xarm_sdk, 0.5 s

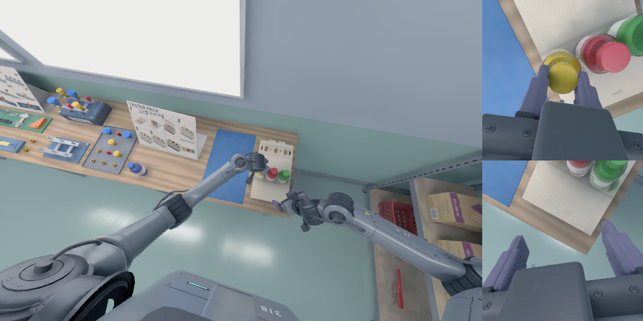R 367 -148 230, 28 25 -93, 67 -74 0, 94. L 510 -19 148, 27 -16 -95, -50 -87 0, 35. Base. Head 15 69. Camera 214 15 970, 35 10 -93, 27 -96 0
right.set_servo_cartesian([367.0, -147.7, 230.2, -179.9, -22.1, 42.0])
right.set_gripper_position(850)
left.set_servo_cartesian([510.0, -19.1, 148.4, 179.8, -18.4, -29.8])
left.set_gripper_position(315)
base.move(0.0, 0.0, 0.0)
head.move(15.4, 68.8)

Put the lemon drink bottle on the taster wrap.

right.set_servo_cartesian([367.0, -147.7, 230.3, -179.9, -22.1, 42.0])
left.set_servo_cartesian([509.8, -21.5, 140.2, 179.8, -17.7, -29.8])
left.set_gripper_position(477)
base.move(-0.2, -0.2, 0.0)
head.move(15.5, 68.8)
